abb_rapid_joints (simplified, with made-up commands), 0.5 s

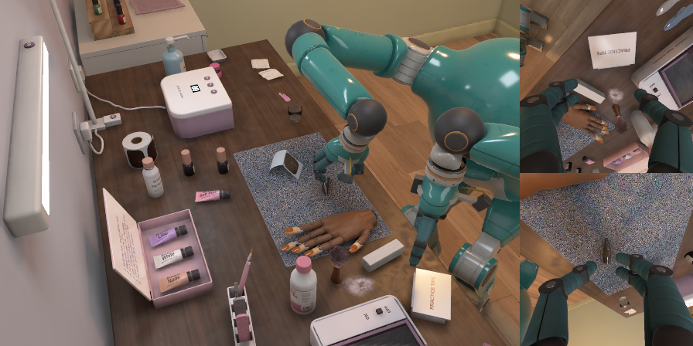R joints 148 55 -92 102 -70 107 -63, 488 -141 63, -7 -39 -92, 75 -63 21, 26, tips 0 -22 145, 12 21 147, -12 21 147. L joints 145 67 -78 98 -74 97 90, 551 137 126, 13 0 -99, 90 43 12, 81, tips 0 50 146, 12 -48 147, -12 -48 147. Torso joints 212. Camera 1111 417 818, -44 -60 -67, -77 63 -5
T_ROB_R: MoveAbsJ [147.7,55.0,-92.2,101.7,-69.9,107.0,-63.1], v10, fine, tool0;
T_ROB_R: g_MoveTo 26.3;
T_ROB_R: Set_thumb [0.0,-22.4,145.5];
T_ROB_R: Set_index [11.5,21.0,146.8];
T_ROB_R: Set_middle [-11.5,21.0,146.8];
T_ROB_L: MoveAbsJ [144.7,66.5,-78.3,98.0,-74.3,97.4,89.7], v10, fine, tool0;
T_ROB_L: g_MoveTo 81.0;
T_ROB_L: Set_thumb [0.0,49.8,145.7];
T_ROB_L: Set_index [11.5,-48.4,147.1];
T_ROB_L: Set_middle [-11.5,-48.4,147.1];
Set_torso [212.4];

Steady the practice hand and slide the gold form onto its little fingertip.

T_ROB_R: MoveAbsJ [146.4,55.7,-93.4,103.1,-70.8,106.3,-59.8], v40, fine, tool0;
T_ROB_R: g_MoveTo 26.9;
T_ROB_R: Set_thumb [0.0,-22.5,145.5];
T_ROB_R: Set_index [11.5,21.4,146.9];
T_ROB_R: Set_middle [-11.5,21.4,146.9];
T_ROB_L: g_MoveTo 81.5;
T_ROB_L: Set_thumb [0.0,49.9,145.7];
T_ROB_L: Set_index [11.5,-48.7,147.1];
T_ROB_L: Set_middle [-11.5,-48.7,147.1];
